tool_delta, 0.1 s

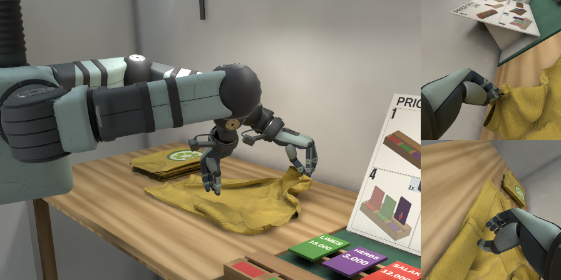R -15 406 1226, 4 100 -8, -37 9 92, 32, tips 13 17 104, 18 61 105, 3 62 105, -10 62 102. L 209 399 1292, 25 96 -7, -92 26 28, 0, tips 13 -33 105, 19 -41 105, 4 -40 106, -11 -38 102. Base. Camera 465, -1 23 97, 100 5 0

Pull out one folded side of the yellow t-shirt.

R500499500500500500501t500500500i500500500m500500500r500501500 L500500500500500500500t506462476i495524486m501514492r500500500 B500500500
